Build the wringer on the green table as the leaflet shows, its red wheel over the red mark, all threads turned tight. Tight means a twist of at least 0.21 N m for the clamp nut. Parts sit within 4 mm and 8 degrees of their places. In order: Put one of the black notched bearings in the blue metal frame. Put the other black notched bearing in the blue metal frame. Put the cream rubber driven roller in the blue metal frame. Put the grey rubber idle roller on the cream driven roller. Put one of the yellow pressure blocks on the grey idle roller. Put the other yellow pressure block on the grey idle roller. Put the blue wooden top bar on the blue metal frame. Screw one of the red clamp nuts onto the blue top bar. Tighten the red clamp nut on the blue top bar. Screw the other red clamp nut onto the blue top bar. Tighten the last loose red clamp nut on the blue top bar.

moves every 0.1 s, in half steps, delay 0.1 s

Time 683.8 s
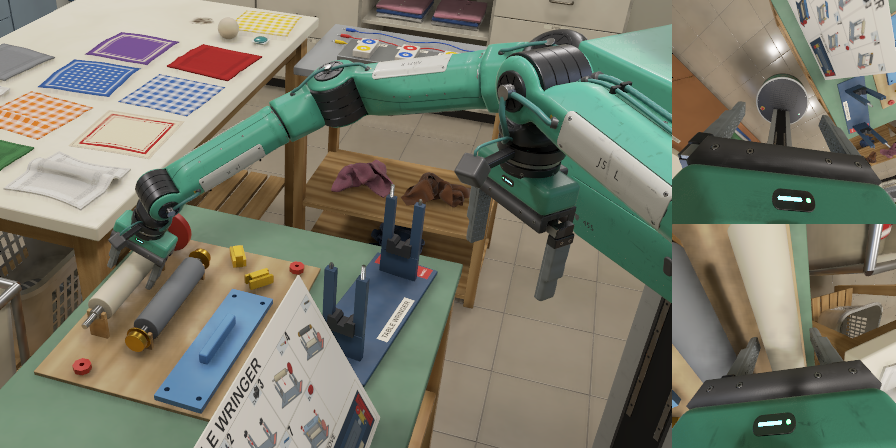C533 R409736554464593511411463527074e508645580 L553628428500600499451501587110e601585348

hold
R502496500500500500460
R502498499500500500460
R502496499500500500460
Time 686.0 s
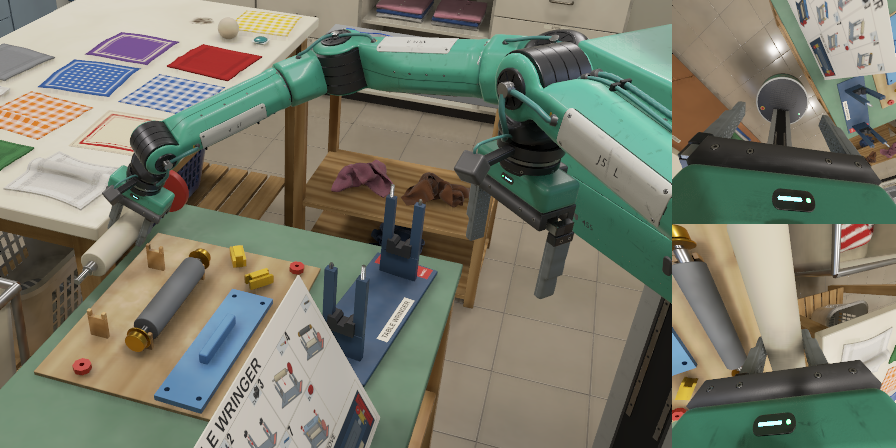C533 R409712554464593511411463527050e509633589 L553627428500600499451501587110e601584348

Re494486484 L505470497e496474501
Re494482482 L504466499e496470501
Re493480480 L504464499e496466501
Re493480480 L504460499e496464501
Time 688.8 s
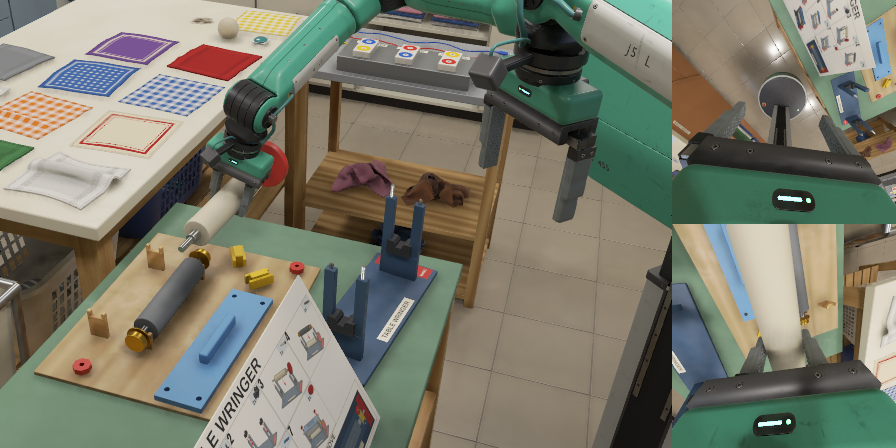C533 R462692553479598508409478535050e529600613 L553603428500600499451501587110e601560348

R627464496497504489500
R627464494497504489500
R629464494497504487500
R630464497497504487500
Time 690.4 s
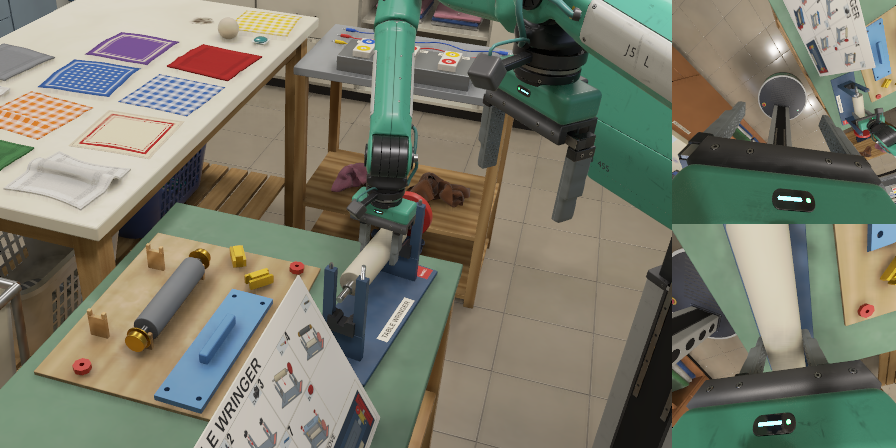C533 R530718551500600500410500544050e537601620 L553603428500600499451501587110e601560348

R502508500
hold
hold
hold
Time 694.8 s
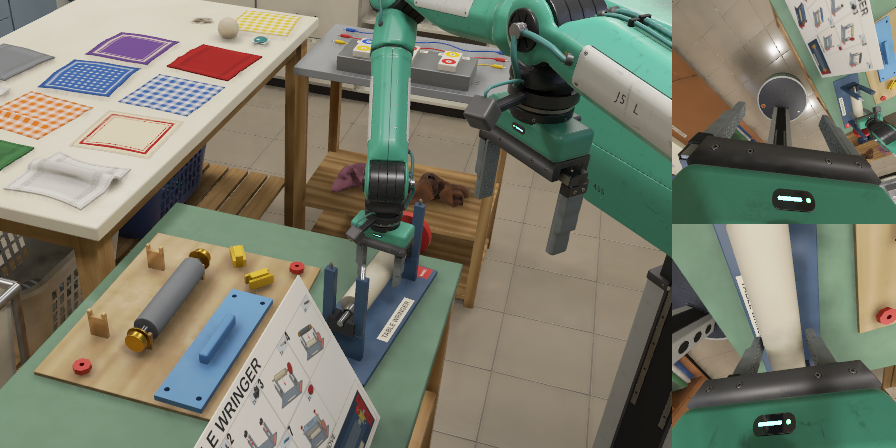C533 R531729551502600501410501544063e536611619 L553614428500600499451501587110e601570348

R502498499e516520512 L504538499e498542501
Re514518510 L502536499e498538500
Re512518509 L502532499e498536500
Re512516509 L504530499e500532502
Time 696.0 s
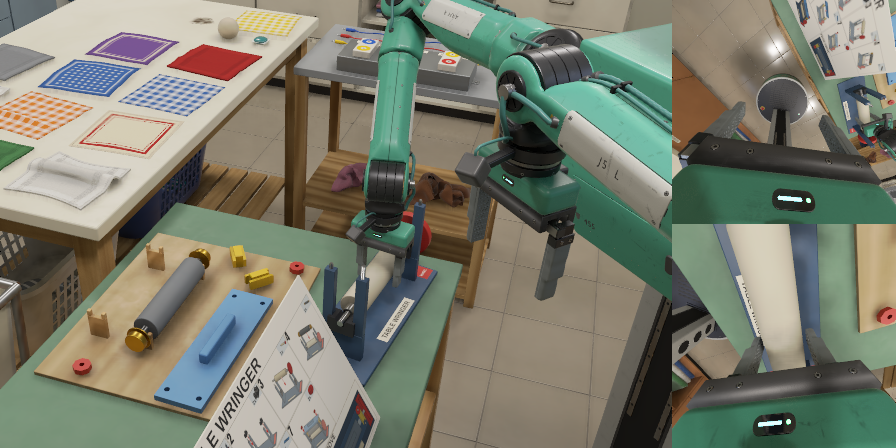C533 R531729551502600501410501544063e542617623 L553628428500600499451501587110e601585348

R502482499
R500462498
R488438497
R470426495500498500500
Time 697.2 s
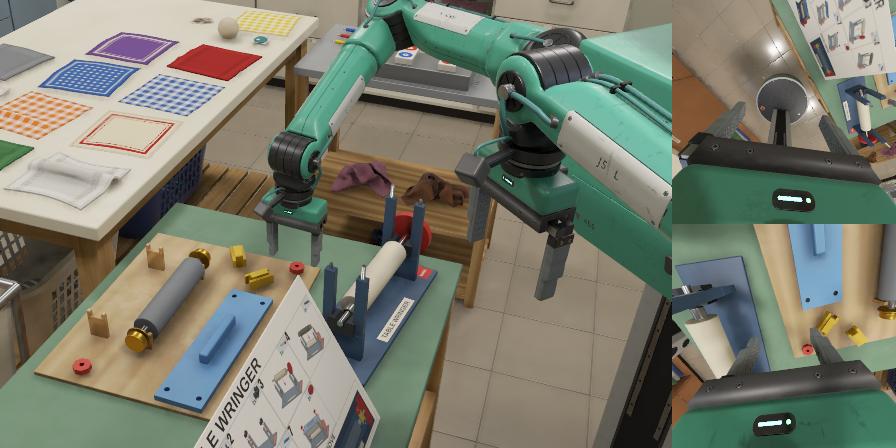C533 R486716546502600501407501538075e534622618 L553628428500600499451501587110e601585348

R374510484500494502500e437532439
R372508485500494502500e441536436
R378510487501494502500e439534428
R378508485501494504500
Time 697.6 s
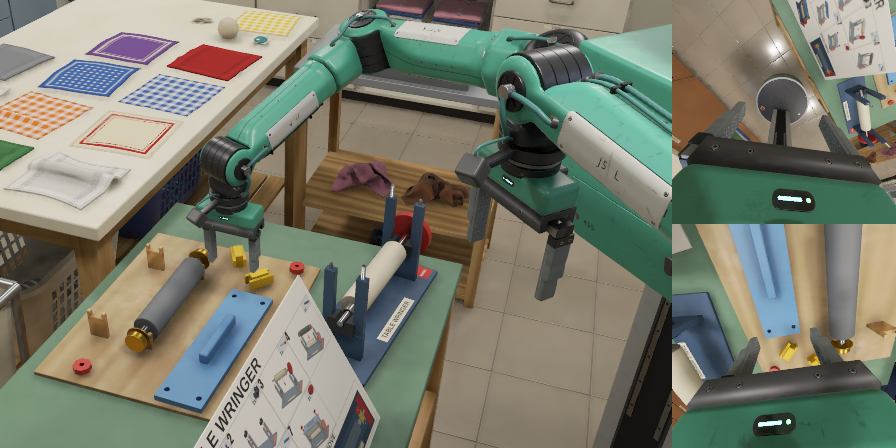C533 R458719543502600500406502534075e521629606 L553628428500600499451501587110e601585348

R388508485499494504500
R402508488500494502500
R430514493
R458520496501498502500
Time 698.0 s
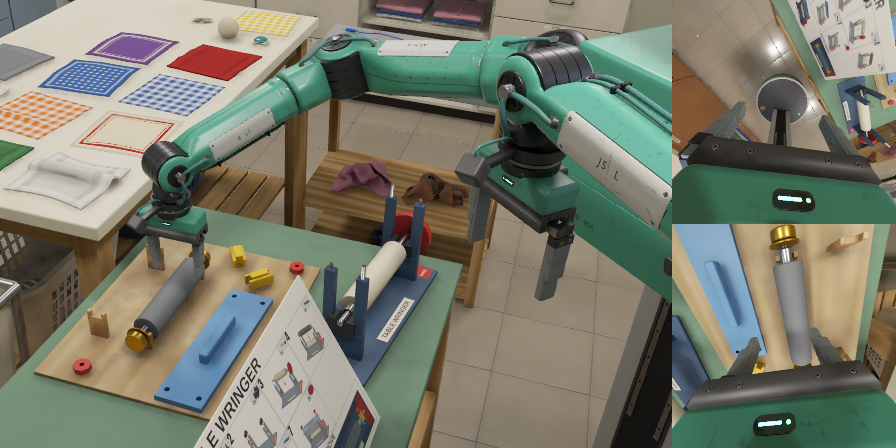C533 R434721540501600500404501529075e510635589 L553628428500600499451501587110e601585348

R482518500
R496512501
hold
R504500499
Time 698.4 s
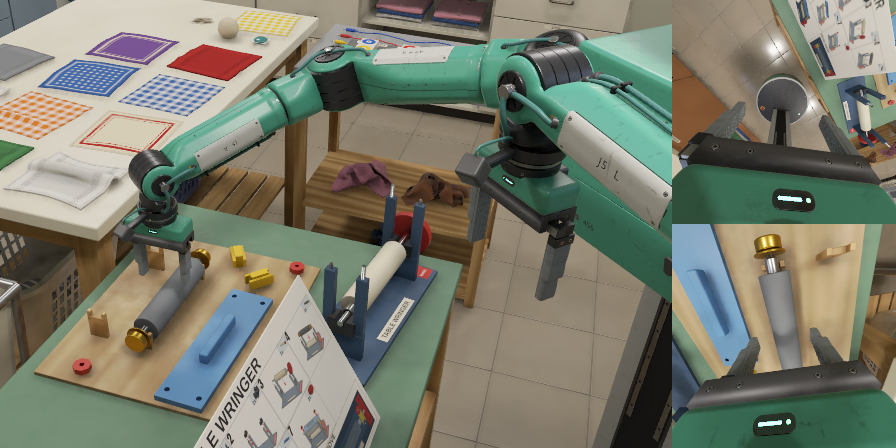C533 R430725539500600500404500529075e507638582 L553628428500600499451501587110e601585348

hold
hold
hold
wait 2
R504512501
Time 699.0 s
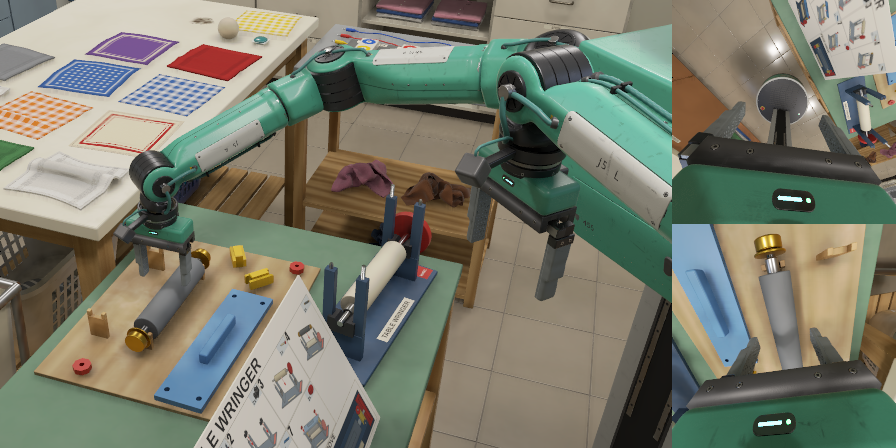C533 R430725539500600500404500529075e507639582 L553628428500600499451501587110e601585348

R504528501
R504548501
R502562500
R502558500
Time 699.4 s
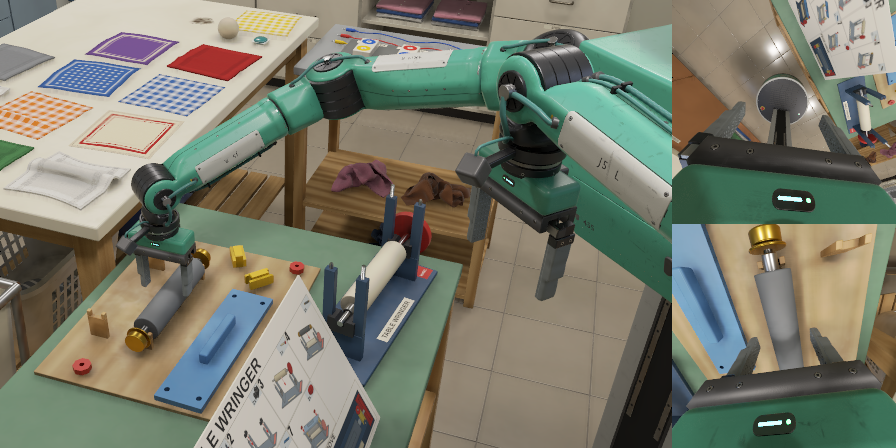C533 R430733540500600500404500529075e507641580 L553628428500600499451501587110e601585348

R502540500
R504524499
R502510500
R502502499
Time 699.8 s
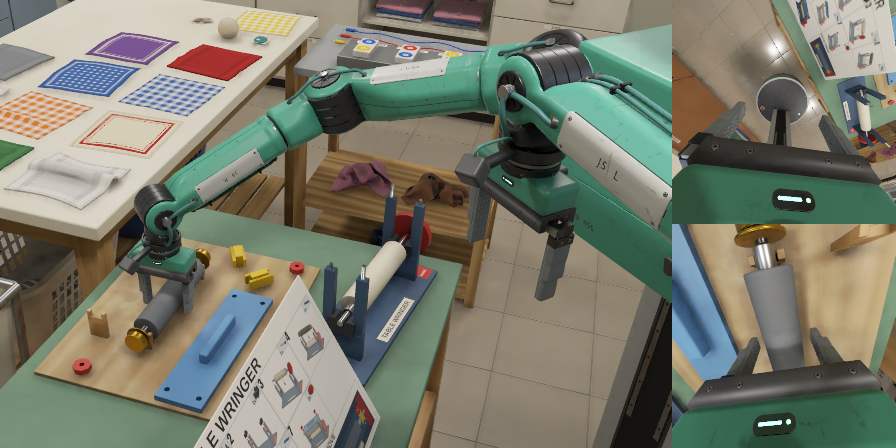C533 R430742540500600500404500529075e506647576 L553628428500600499451501587110e601585348

hold
R502498499500500502460
R502498500500500502460
R504496501500500500460
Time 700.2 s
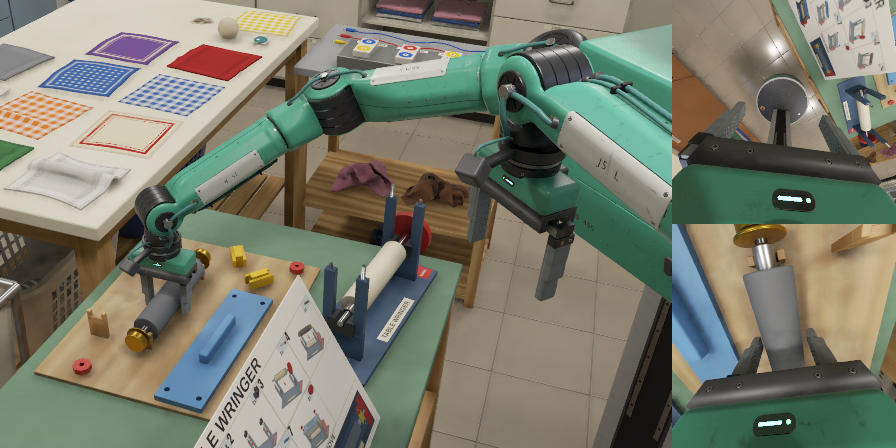C533 R430743540500600500404500529054e507647576 L553628428500600499451501587110e601585348

R504496499500500500460
R502494499500500500490
R502484499500500500490
R504468499500500500490
R502438500
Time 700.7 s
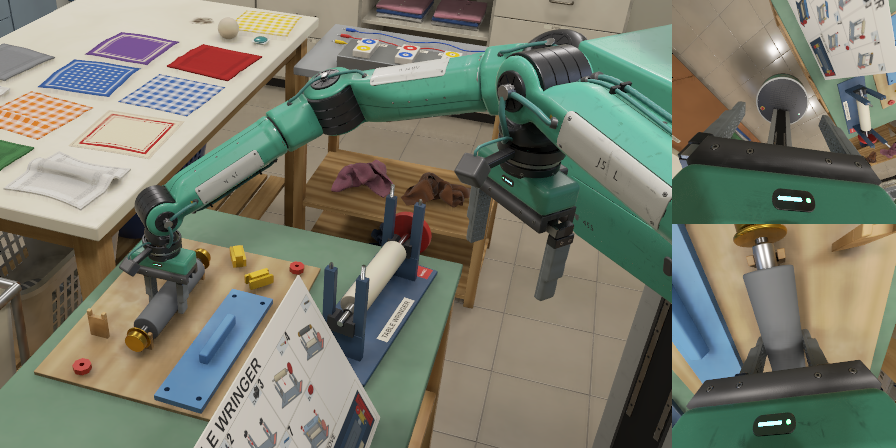C533 R430743540500600500404500529050e507647576 L553628428500600499451501587110e601585348

R502416500
R504402499
R504408499
R502426499
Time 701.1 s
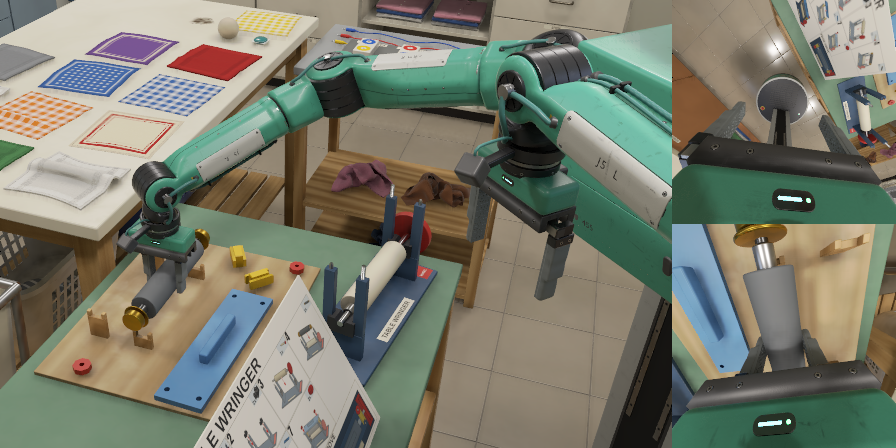C533 R430728540500600500404500529050e507640583 L553628428500600499451501587110e601585348

R502448499
R502470500
R502484499
hold
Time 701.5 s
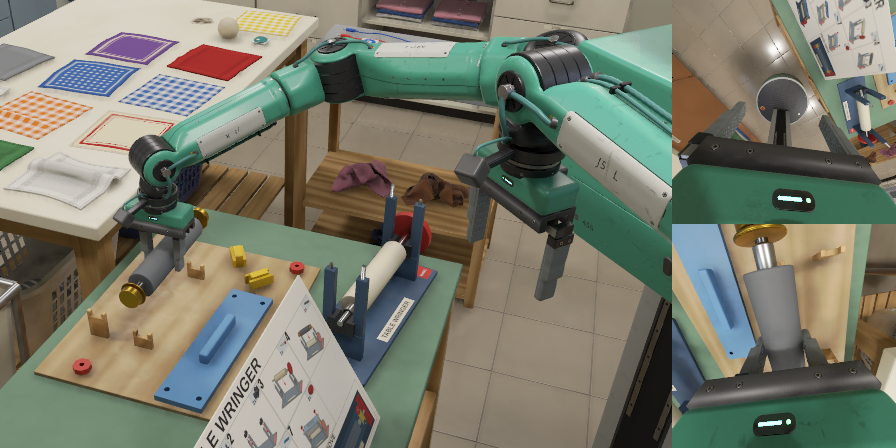C533 R430718540500600500404500529050e508636586 L553628428500600499451501587110e601585348

R504490499502500500500
hold
R504488499
R504474499
R502454500
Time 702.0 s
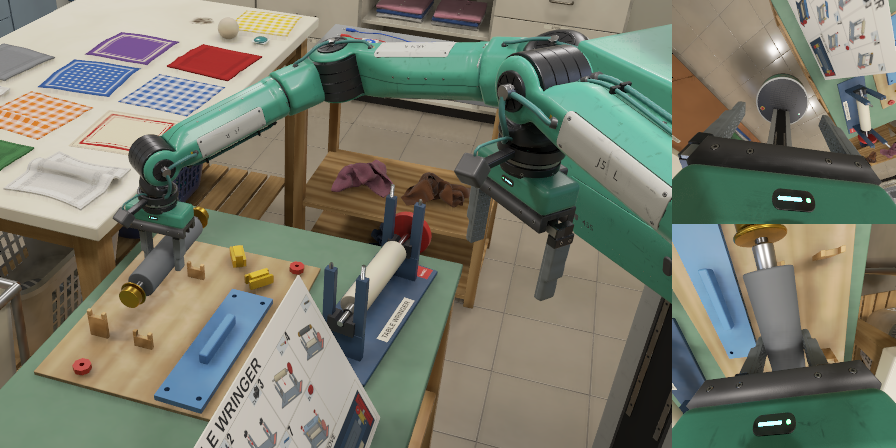C533 R430717540500600500404500529050e508636586 L553628428500600499451501587110e601585348

R504420501
R504390499
R506370499e499454512
R509364498e500454510
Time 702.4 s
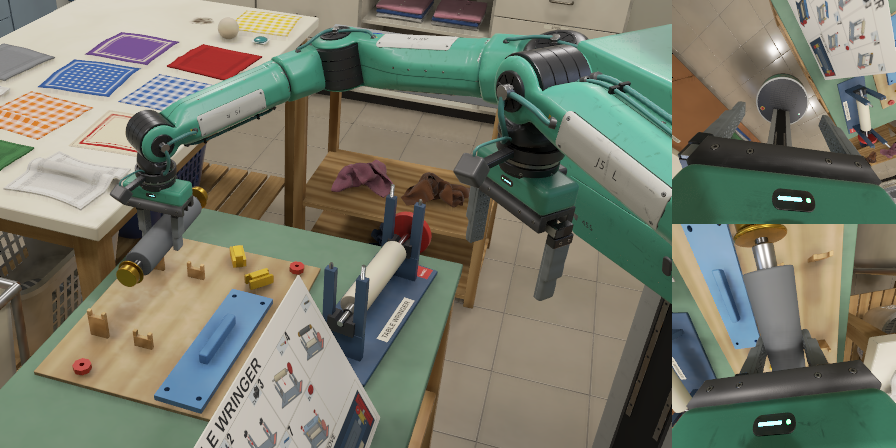C533 R430703540500600500404500529050e509630589 L553628428500600499451501587110e601585348

R523372499e508458518
R543388500500502500500
R571420503500504500500
R598452503500504500500
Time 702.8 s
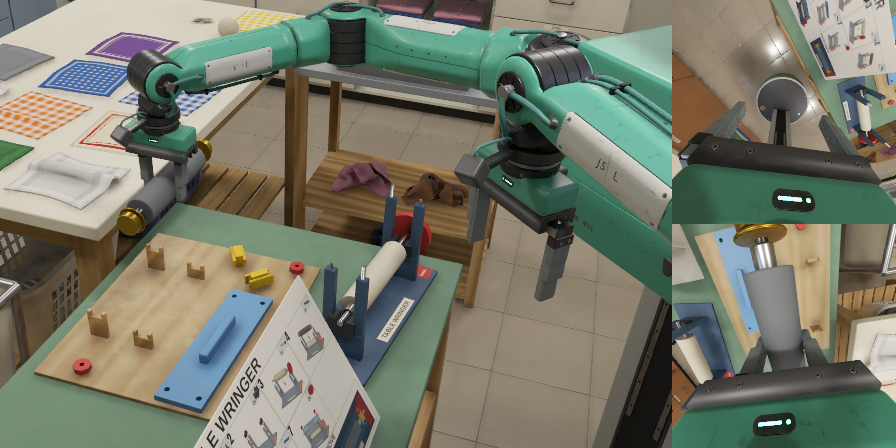C533 R434677540500600500404500530050e511621595 L553628428500600499451501587110e601585348

R618486504500506498500
R627508504500506498500
R629520503500506498500
R629522503500506498500
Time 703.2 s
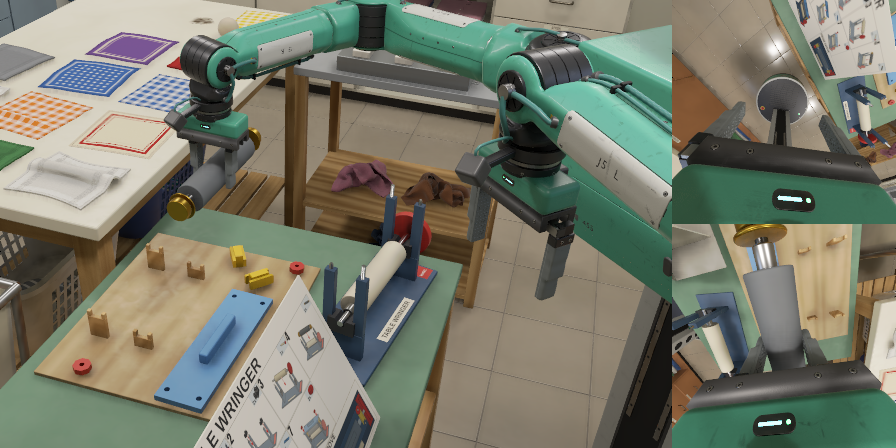C533 R458674541499600500406500534050e523619609 L553628428500600499451501587110e601585348

R629522503500504498500
R631524503500504498500
R631524503500506498500
R631522503502506499500
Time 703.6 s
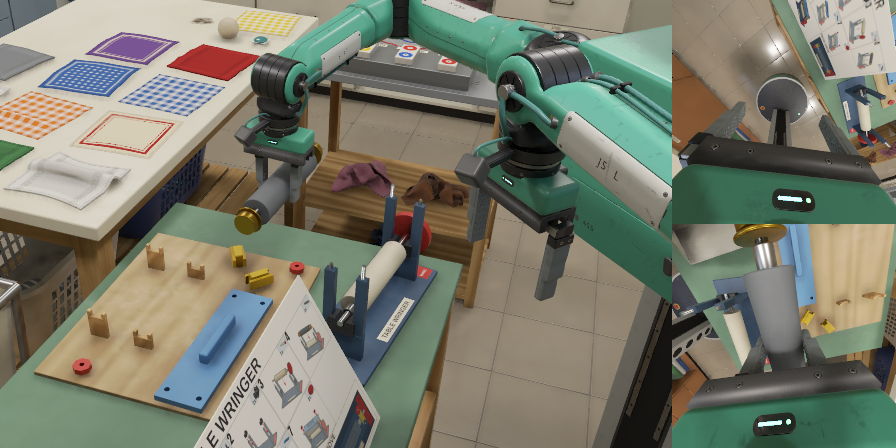C533 R486680542500600500407500538050e537616620 L553628428500600499451501587110e601585348

R629522505502506499500
R627524504500506498500
R613528503500506500500
R594532502
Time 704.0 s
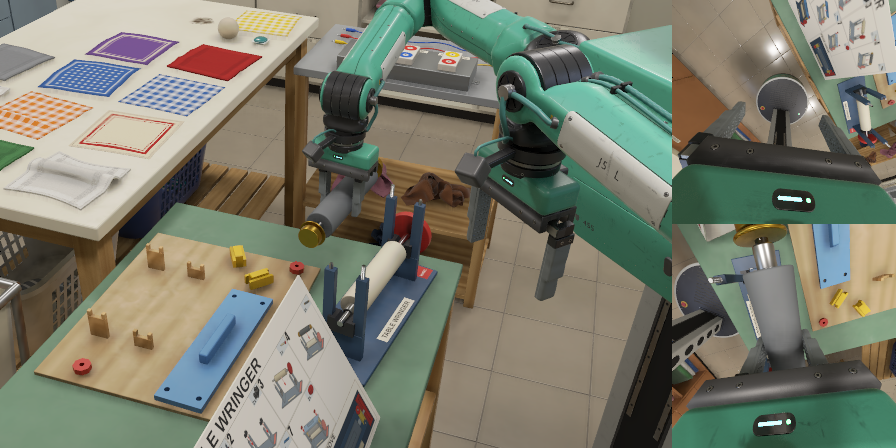C533 R513686543500600500409500542050e549612627 L553628428500600499451501587110e601585348

R560538500500502498500
R529540499
R513528499
R506512499
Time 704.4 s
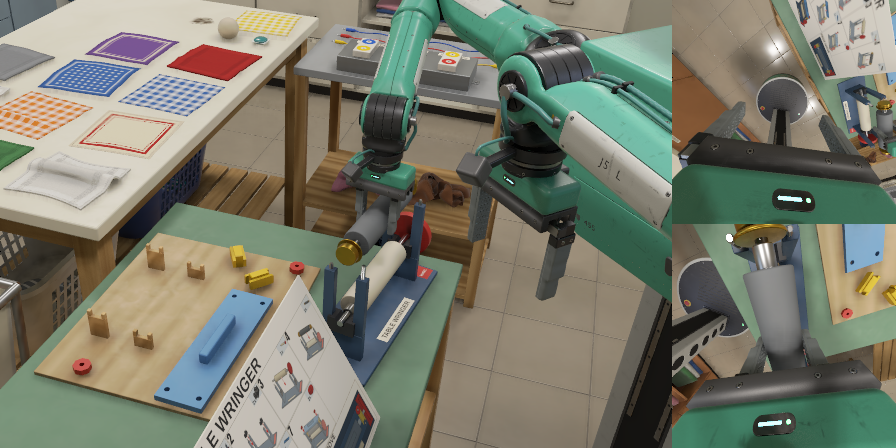C533 R526696543500600499410500544050e551611628 L553628428500600499451501587110e601585348

hold
hold
hold
hold
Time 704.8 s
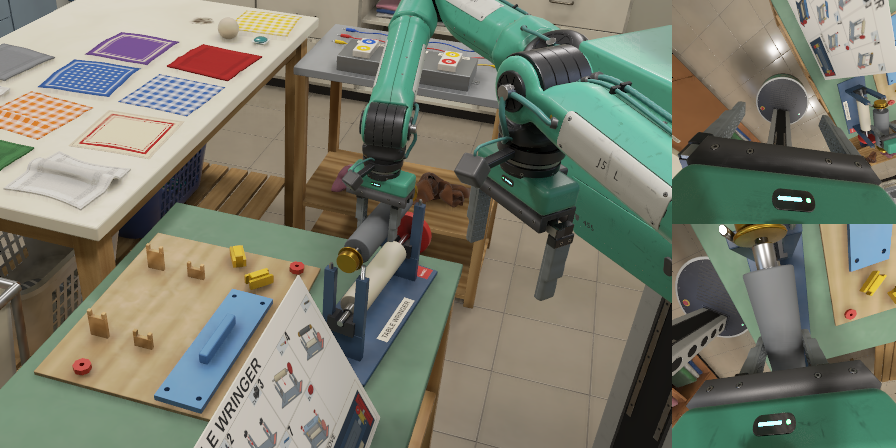C533 R527698543501600500410501544050e550611628 L553628428500600499451501587110e601585348

R502494500
hold
hold
hold
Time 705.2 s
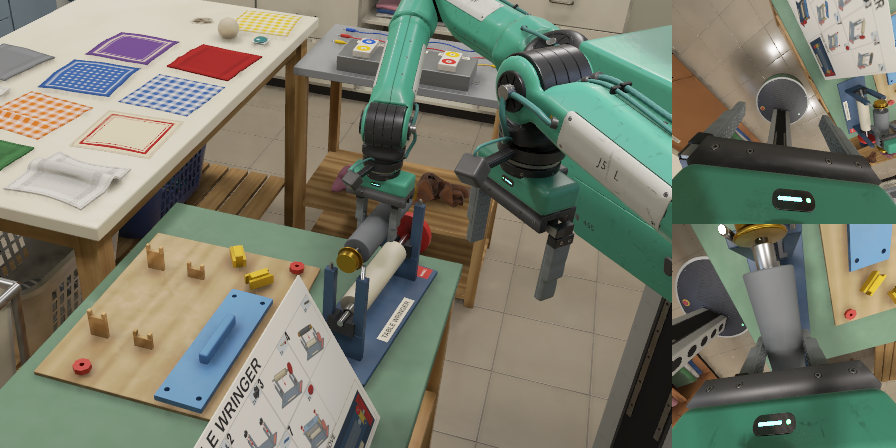C533 R527698543501600500410501544050e550611628 L553628428500600499451501587110e601585348

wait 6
R502494499
R502498499
R502502500
R502502500
R502502500
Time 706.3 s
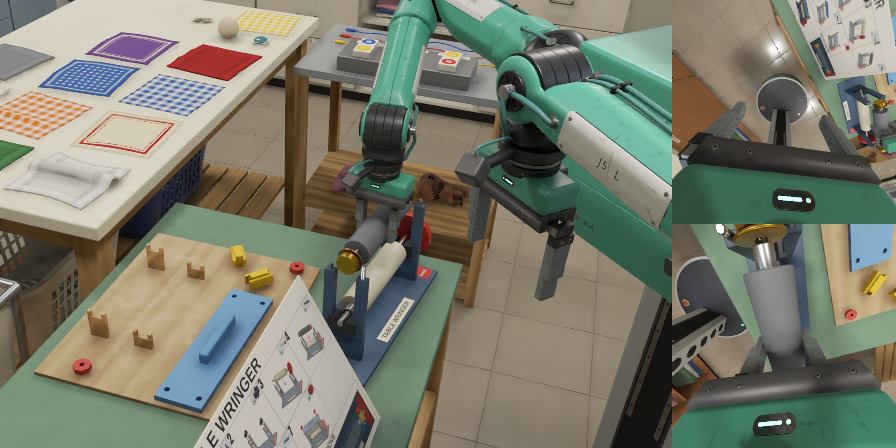C533 R527699543501600500410501544050e550611627 L553628428500600499451501587110e601585348

R502502499
R504502499
R504502499
R504502501
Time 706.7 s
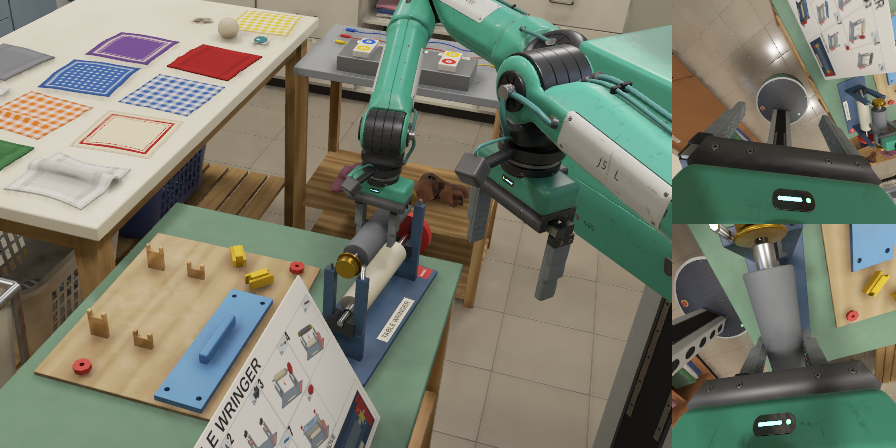C533 R527701543501600499410501544050e549612627 L553628428500600499451501587110e601585348

R502502500
R502502499
R502502499
R504502499
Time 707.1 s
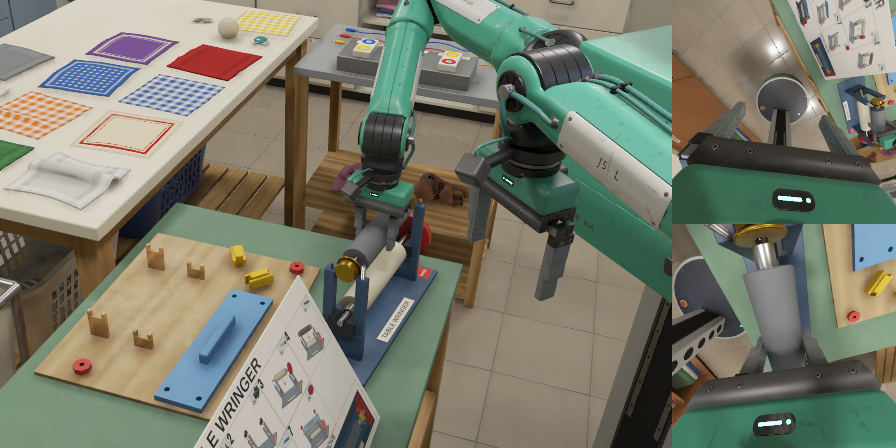C533 R527704543501600500410501544050e548612627 L553628428500600499451501587110e601585348

R504502499
R504500499
hold
hold
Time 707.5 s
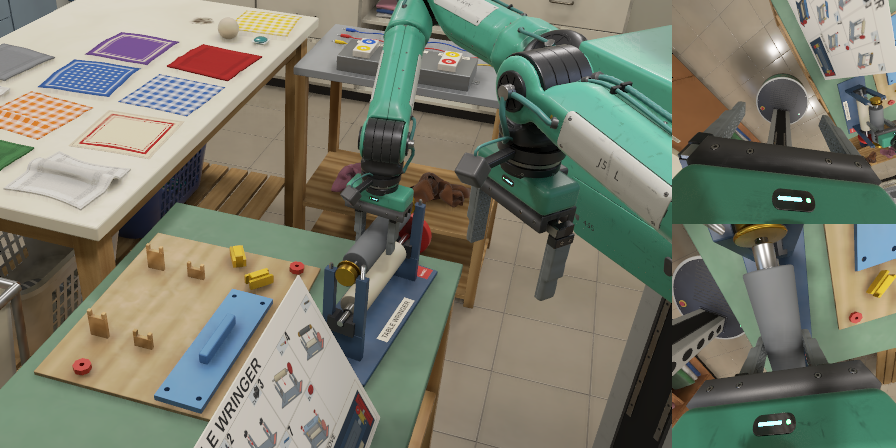C533 R527706543501600499410501544050e547613626 L553628428500600499451501587110e601585348

hold
R502508499
R502524500
R502534500
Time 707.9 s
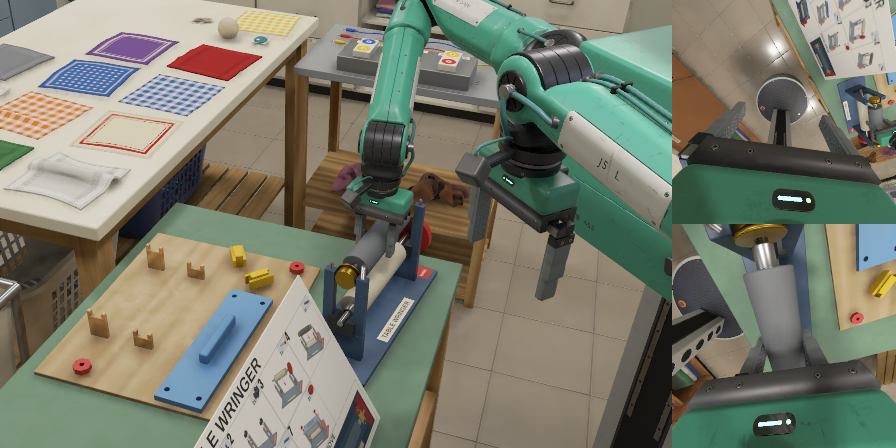C533 R527708543501600499410501544050e547613626 L553628428500600499451501587110e601585348

R502534500
R504524499
R502512499
R504506499
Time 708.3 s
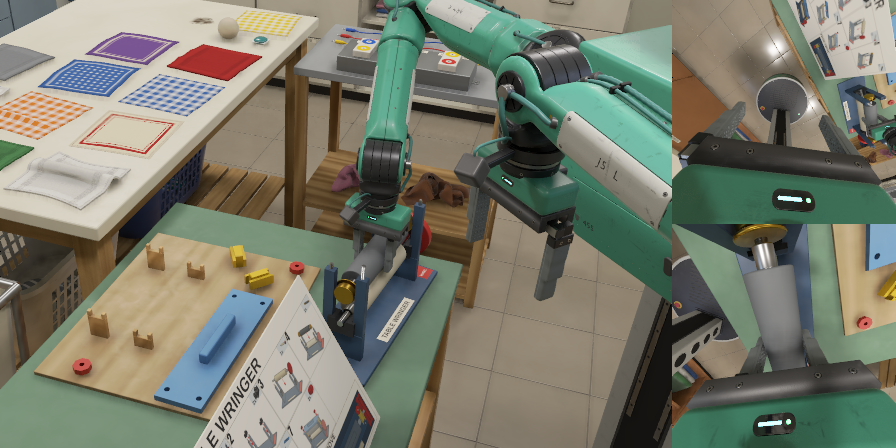C533 R527716543501600499410501544050e543616624 L553628428500600499451501587110e601585348

R504502499
hold
R502502500500498500513
hold
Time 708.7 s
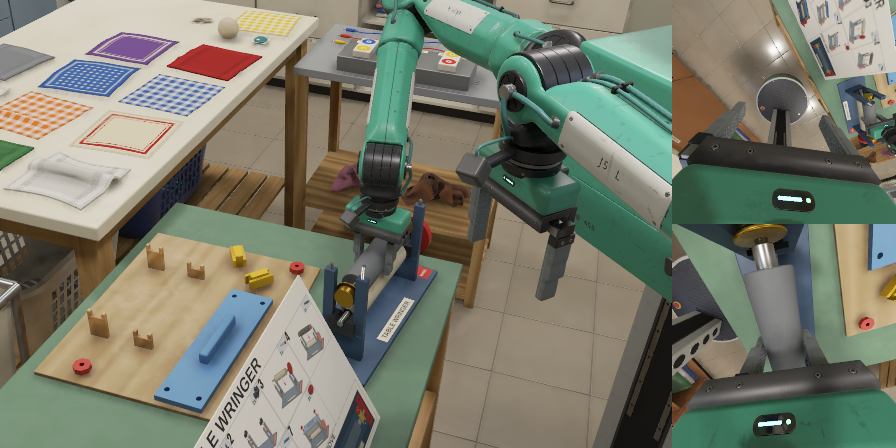C533 R527717543500600500410501544051e542617624 L553628428500600499451501587110e601585348

hold
hold
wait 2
R502482499
R502462499
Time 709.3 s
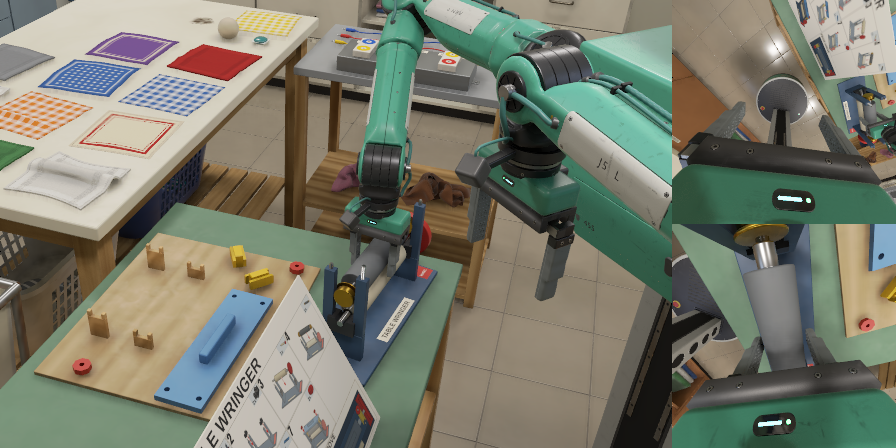C533 R527717543501600499410501543063e542617623 L553628428500600499451501587110e601585348

R500438500500502500500
R493426504500504500500
R472442512500510500500e523488514
R448468520500516500500e514500510
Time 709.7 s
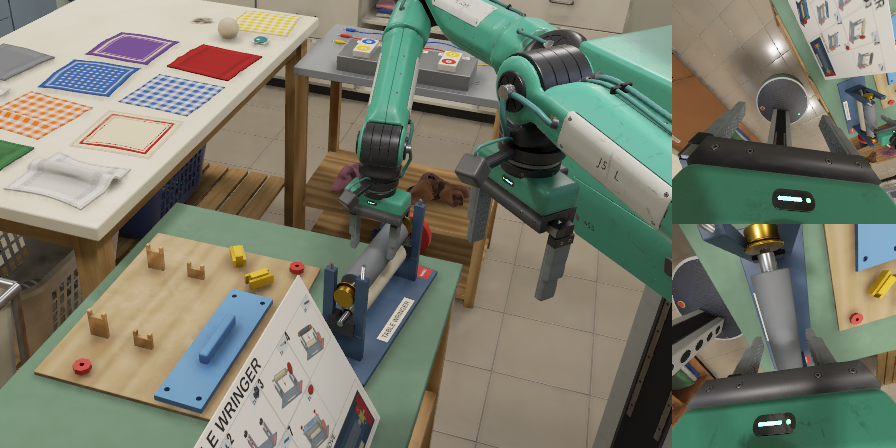C533 R526706544501600500411501545063e547613626 L553628428500600499451501587110e601585348

R418494531500524500500
R397512541502532500484
R389518543502534500500
R387518542500534500500
